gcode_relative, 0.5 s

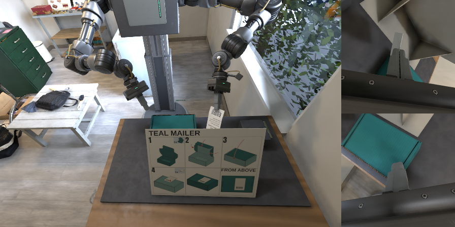R 573 4 187, 44 43 -79, 70 -72 0, 0. L 612 336 211, 74 -11 -67, 38 -74 55, 0. Base. Camera 1108 172 731, -67 -7 -74, -2 100 -7

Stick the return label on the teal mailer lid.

T1 G91 G1 X0.0 Y0.0 Z0.0 A0.0 B0.0 C0.0 S3.5
T2 G91 G1 X-15.0 Y-66.9 Z-8.1 A-11.9 B-9.0 C12.3 S0.0
